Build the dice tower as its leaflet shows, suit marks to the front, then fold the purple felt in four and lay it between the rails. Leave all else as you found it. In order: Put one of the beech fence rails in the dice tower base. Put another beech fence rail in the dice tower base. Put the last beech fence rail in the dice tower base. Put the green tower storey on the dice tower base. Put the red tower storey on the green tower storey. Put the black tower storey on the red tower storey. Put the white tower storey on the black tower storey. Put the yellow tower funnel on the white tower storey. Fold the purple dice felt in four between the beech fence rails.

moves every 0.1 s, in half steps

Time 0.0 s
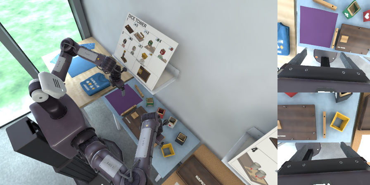C554 R520731324500600500568500427110e496641257 L461716412500600500568500427110e392640438

R496498500 L496498500
R496496500 L496496500
R498488498e502488504 L498490500e504492500
R498478498e502476504 L498480500e504480500
R496470500e502468506 L496470500e502470500
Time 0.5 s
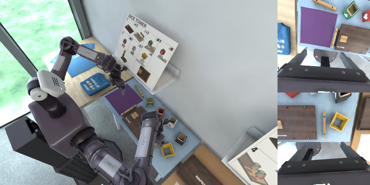C554 R520728324500600500568500427110e496639257 L461713412500600500568500427110e392638438

R496462500e502462506 L496462498e502466500
R496452500e500456504 L496454500e502460498
R498448500e500454504 L496450500e502456498
R498450498e500454504 L496452500e502458498
R498456498e502456504 L498456500e504460498
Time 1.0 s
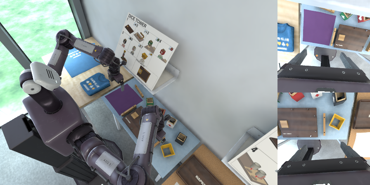C554 R520715324500600500568500427110e496627256 L461700412500600500568500427110e392626438

R496460500e502458506 L498460500e504460500
R496458500e502458506 L498460500e504460500
R496456500e502456506 L496458500e502460500
R496458500e502458506 L496458500e502460500
R496458500e502458506 L496458500e502462500
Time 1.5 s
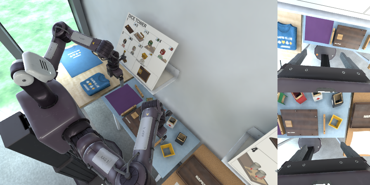C554 R520704324500600500568500427110e496616256 L461689412500600500568500427110e392615438

R498460500e502458506 L496460500e504462500
R498462500e504458506 L498462500e504462500
R496460498e502458504 L498460500e504460500
R496456498e502456504 L496458500e502460500
R496456500e502456506 L496458500e502460500
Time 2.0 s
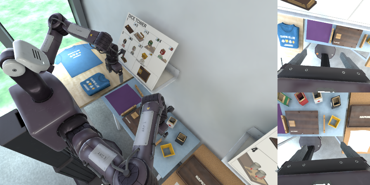C554 R520693324500600500568500427110e496605256 L461678412500600500568500427110e392604438

R496456500e502456506 L496458500e502460500
R498458500e502458506 L496460500e504460500
R498458500e502458506 L496458500e504460500
R496458500e502458506 L496458500e504460500
R496458498e502456506 L496458500e504460500
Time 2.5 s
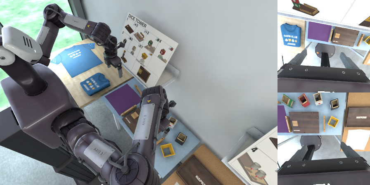C554 R520682324500600500568500427110e496594256 L461667412500600500568500427110e392593438

R496458498e502456506 L496458500e504460500
R496458500e502456506 L496460500e504460500
R496464500e504458506 L496466500e504462500
R496474500e506464508 L496474500e506470502
R498484500e504478506 L496484500e504482500
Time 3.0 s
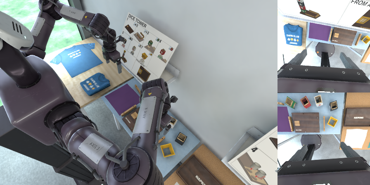C554 R520673324500600500568500427110e496583257 L461658412500600500568500427110e392582438

Re504492508
R496496498
hold
L496498498
hold
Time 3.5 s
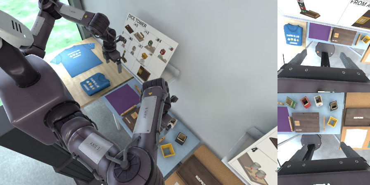C554 R520672324500600500568500427110e496582256 L461658412500600500568500427110e392581438

R498500506504500502500 L494502498498502496500
R510514526518500508500 L486518490490506484500e456510523
R521530546534498513500 L476538482479508470500e417532542
R523544560548492515500 L466558475473512458500e385580560
R517550562554488513500 L459568471471514455500
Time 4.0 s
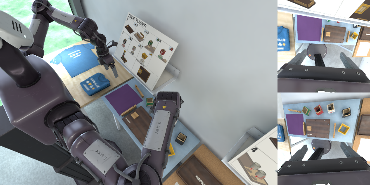C554 R525681335488595528569528434110e499594251 L456668407523596483559473424110e375590447

R505542544544486503500 L468556479479510464500
R494530524532486495500 L478540488488504476500
R492526518526486494500e489616472 L484534490492502480500
R490526514524486496500e482634482 L486534490494502480500
R482528510526484492500e468624485 L486538492496502480500
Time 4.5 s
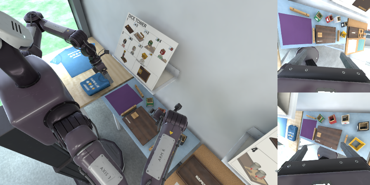C554 R525689342485583553578543455110e497626243 L451679404543586473547453425110e353607451

R466538503530480483500e438616475 L482554498500498478500
R452542501534476475500e417608474 L478568502504494474500
R448548497533480467500e393594470 L478580508514486474500
R450554493533488459500 L482590520524474478500
R466558487525504454500 L491594532536462485500
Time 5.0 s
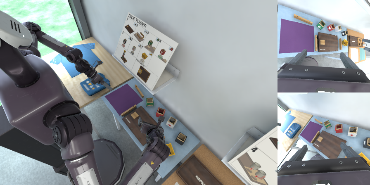C554 R513703342497567574594527480110e470654235 L447701407563577492547453425110e340620448

R486556484515524452500 L497592542544450493500e560552517
R504552482503540454500 L499590548544442503500
R516546480493552458500 L495584548544438511500
R512546482483550470500 L495570536536444513500
R498550484478542486500 L496554522526452514500
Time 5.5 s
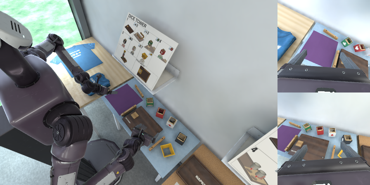C554 R514718336548563561583491444110e429665238 L446724419546573550584484447110e363640450

R488552488476536494500 L492548518520456514500
R478556492474530502500e447536559 L488550512514456516500
R466564499472522517500e471538557 L486556502504452520500e513604430
R458568503473516529500 L480564492496448526500
R452570505475512538500 L474562474481456528500
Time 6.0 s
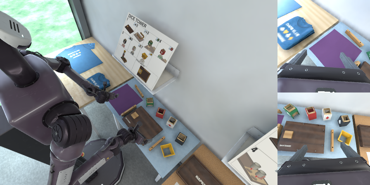C554 R506735335548582531570485431110e418674252 L441740420502576565599506489110e367670432

R446570507477512546500e505546564 L471550457462468527500
R448560507483510546500 L467538447448482523500
R456544509489508538500 L463526443442496517500
R468526507492506526500 L453516455444514511500
L444512479452530507500
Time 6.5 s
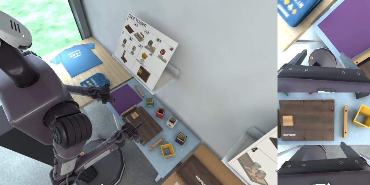C554 R495748337519597517567500426110e415683270 L431748407483596521597520485110e352689399

R496500498500500502500 L438508511468544501500
L439504543486556488500
L445500565500560478500
L451496573508558474500
R500500500 L461494569510550474500
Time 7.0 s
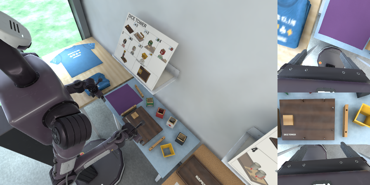C554 R495748337519597517568500426110e415683271 L415749421508598516578504437110e332685373

L471494555508538478500
L483496532506524486500
L492498514
L498498504
hold
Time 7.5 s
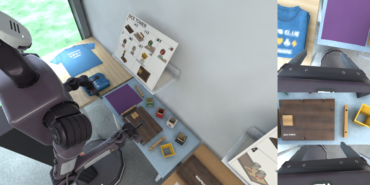C554 R496748337519597517568500426110e415684271 L413748427519597517568500426110e337684357

hold
hold
hold
R498498496 L498498496
hold
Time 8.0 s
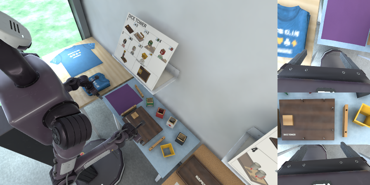C554 R495748337519597517568500426110e415683271 L412748426519597517568500427110e336684358

hold
R502498498500500500460
R516490496498502504460
R536486493494502506460
R558496491490504510460
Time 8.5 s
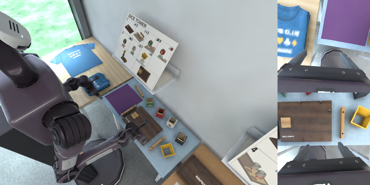C554 R501746336517598514567500426086e416686277 L412748426519597517568500427110e336684358

R576510489490504512460 L500498500
R584516488490504512460
R586516486488506514463
R584514484488506512500
R578514485490506510500
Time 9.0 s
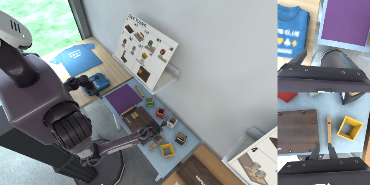C554 R524751333504600504563500422027e437693294 L413748427519597517568500427110e336684357

R558520487492504508500
R534524493494502506500
R514516496
hold
hold
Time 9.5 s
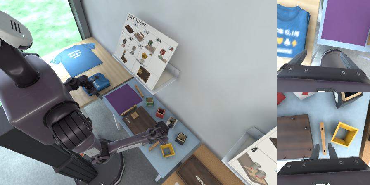C554 R531755331500600500562500421027e448693297 L412748426519597517568500427110e336684357

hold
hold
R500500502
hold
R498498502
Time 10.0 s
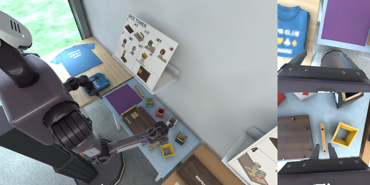C554 R531755332500600500562500421027e448693297 L412748426519597517568500427110e336684357

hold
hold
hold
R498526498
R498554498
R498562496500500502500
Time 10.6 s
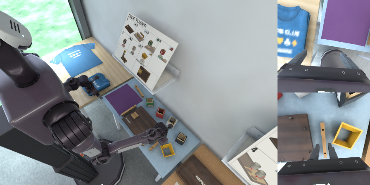C554 R531761332500600500562500421027e449693296 L412748426519597517568500427110e336684357

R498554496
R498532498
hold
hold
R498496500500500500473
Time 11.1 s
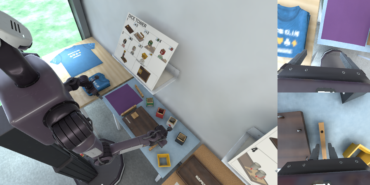C554 R531769331499600500562500421027e451693295 L412748426519597517568500427110e336684357

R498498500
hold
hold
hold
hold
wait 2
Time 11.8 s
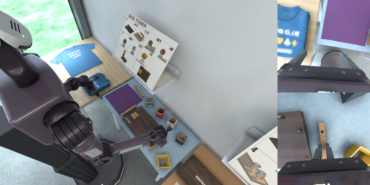C554 R531769332499600500562501421013e451693296 L412748426519597517568500427110e336684357

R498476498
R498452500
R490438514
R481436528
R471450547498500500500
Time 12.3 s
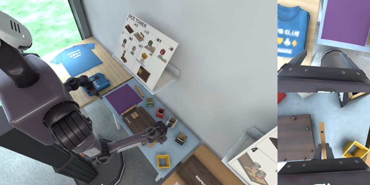C554 R529757335500600500562500421013e448693297 L412748426519597517568500427110e336684357

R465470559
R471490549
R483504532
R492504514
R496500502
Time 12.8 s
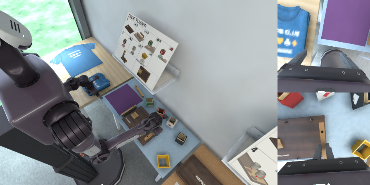C554 R523754346500600499562500421013e448693298 L412748427519597517568500427110e336684357

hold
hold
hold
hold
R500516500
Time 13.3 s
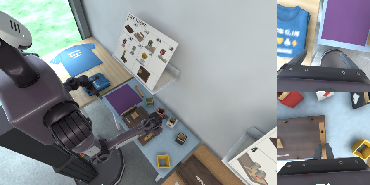C554 R523754346500600499562500421013e447693298 L412748426519597517568500427110e336684357

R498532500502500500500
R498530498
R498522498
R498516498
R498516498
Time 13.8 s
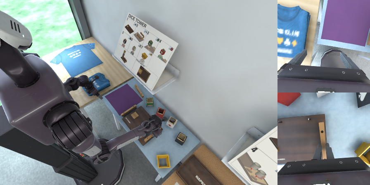C554 R523762345499600500562501421013e448693297 L412748426519597517568500427110e336684357

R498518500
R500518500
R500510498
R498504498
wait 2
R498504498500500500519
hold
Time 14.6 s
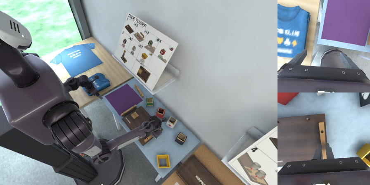C554 R523764346499600500562500421013e449693297 L412748426519597517568500427110e336684357

hold
hold
hold
hold
hold
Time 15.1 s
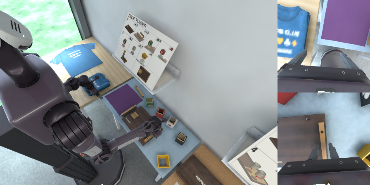C554 R523765346499600500562500421032e449693297 L412748426519597517568500427110e336684357

hold
hold
hold
R498476500 L492486484508498500500
R492454496 L481474466514496504500
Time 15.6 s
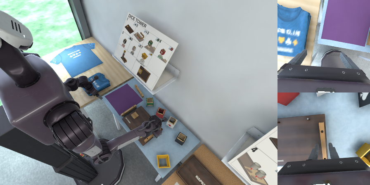C554 R523762346499600500562500421032e449693297 L412746424518596522569503428110e331682360

R468444489498500498500 L467474447512496512500
R442446481498498498500 L457478439504496518500
R428456475498494498500 L451488445492498522500
R425468471498492500500 L453498457482500522500
R429478473500492502500 L451508461478502514500
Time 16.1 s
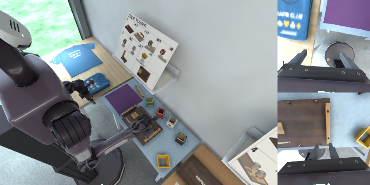C554 R506750340501600498565498424032e434693289 L400743411501599517568512428110e315673374

R433484473502494502500 L445516465476502506500
R440490477502496502500 L445522473478500502500
R450498483502496502500 L452526479482500500500
R468502491 L470520487488500500500
R486500498 L488510494494500500500
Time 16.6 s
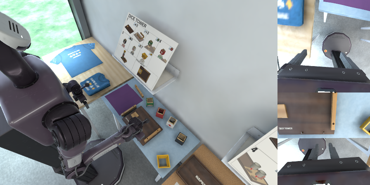C554 R494748335500600500568500426032e422689281 L388748404500600500568500426110e332671337

hold
R500500500
hold
hold
hold
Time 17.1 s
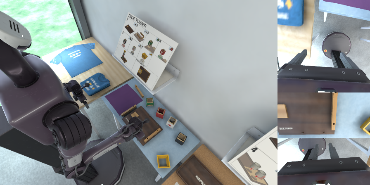C554 R494748335500600500568500426032e422689282 L388748405500600500568500426110e333671337

R498500496
hold
hold
R500498500
B503499496
B510496484
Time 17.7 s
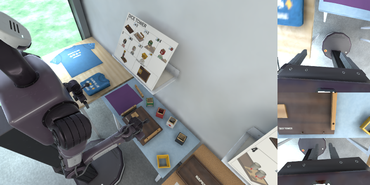C554 R494748335500600500567500426032e422689282 L389748405500600500567500426110e334671337

B519492468
B528488454
L508500502 B535485443
B540482436
B542481432
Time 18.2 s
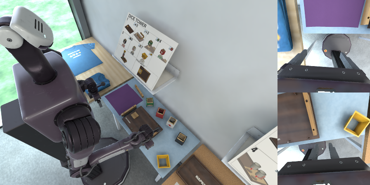C554 R511748321500600500553500415032e430689282 L420748409500600500553500415110e354671353

B542481432
B538482436
B533485445
B526489456
B518492470
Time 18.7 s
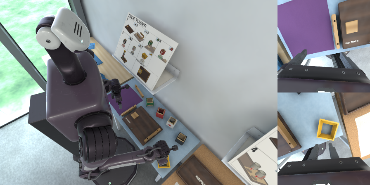C554 R529749300499600500532501405032e440689280 L460748406500600500532500405110e382671366

B509496485
hold
hold
hold
hold
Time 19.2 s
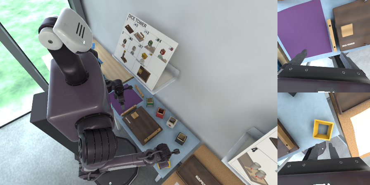C554 R529748298500600500530500405032e441689280 L463748405500600500530500405110e385671367

hold
hold
hold
hold
L506492496500492500460
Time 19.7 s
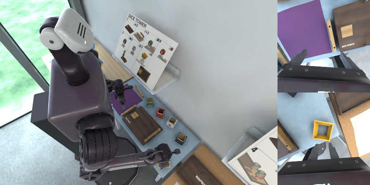C554 R530748298500600500530500405032e442689280 L464748405500600500530500405110e385671367

L516490492500484500460
L528502487500476500460
L536516483500470500500
L538522483500470500460
L534524483500470500460
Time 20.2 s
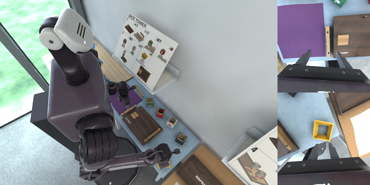C554 R530748298500600500530500405032e442689280 L472750402500600500551500414076e387676377

L526528486500476498460
L518528490500484498462
L508518494
L500506498500498500500
hold
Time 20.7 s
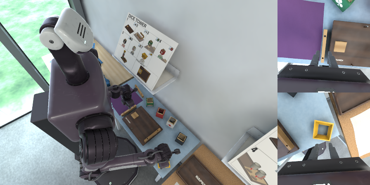C554 R530748298500600500530500405032e442689280 L476756400500600500562500422026e391680381

hold
L498498500
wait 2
L500520500
L500542500
L500552500
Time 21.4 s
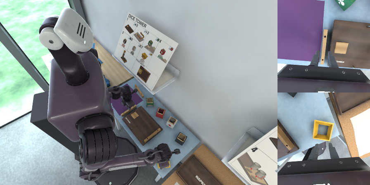C554 R530748298500600500530500405032e442689280 L476760400500600500562500422026e392680381

L500552502500502500500
L500548500
L500540500
L498522498
L498506500500500498500
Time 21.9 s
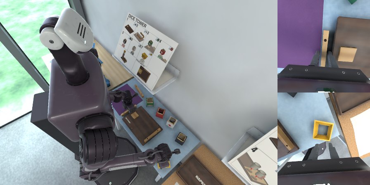C554 R530748298500600500530500405032e442689280 L477772400500600500562500421026e396683381

hold
L498498500500500500474
hold
hold
hold
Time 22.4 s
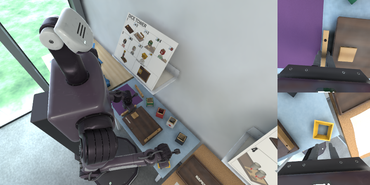C554 R530748298500600500530500405032e442689280 L477772400500600500562500421013e396683381

hold
hold
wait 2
L498472498500502500500
L500446494500508500500
L507440472500528500500
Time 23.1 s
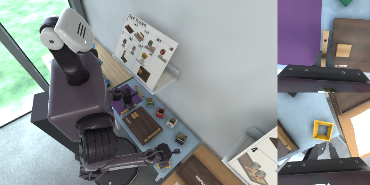C554 R530748298500600500530500405032e442689280 L477765399500600500557500418013e394682381

L513448448500548500500
L519466432500558500500
L523482426498562500500
L521490426498562500500
L519492426500562500500
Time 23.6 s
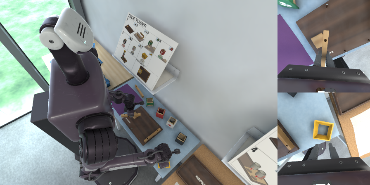C554 R530748298500600500530500405032e442689280 L483758380500600500504500400013e396683397

L519492426500562500500
L519492428498562500500
L519492428498562500500
L521492426500562500500
L521490426500560498500
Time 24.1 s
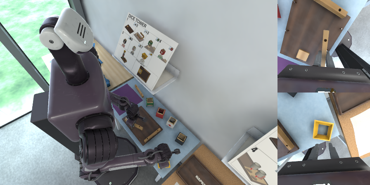C554 R530748298500600500530500405032e442689280 L489756360500600501447500416013e410688403

L521490430498558500500
L515500446498548500500
L507510464500534500500
L502508482500518500500
hold
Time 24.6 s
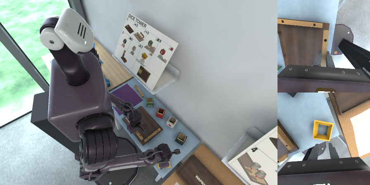C554 R530748297500600500530500405032e442689280 L492757349500600500422500438013e420691401

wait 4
L498500502
hold
L498500502
hold
hold
hold
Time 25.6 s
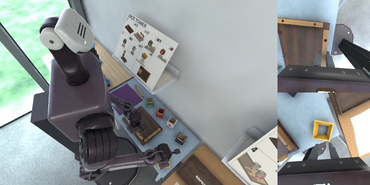C554 R530748297500600500530500405032e442689280 L492757350500600500422500438013e419691400

L496518498500502500500
L496534498
L496532500500502498500
L498522500
L498518500
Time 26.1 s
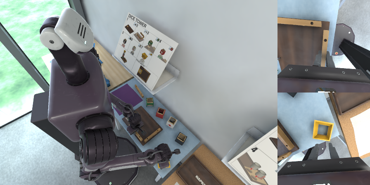C554 R530748297500600500530500405032e442689280 L492763349500600500421500439013e422691403

L498516500
L498518500
L498520500
L498512500
hold
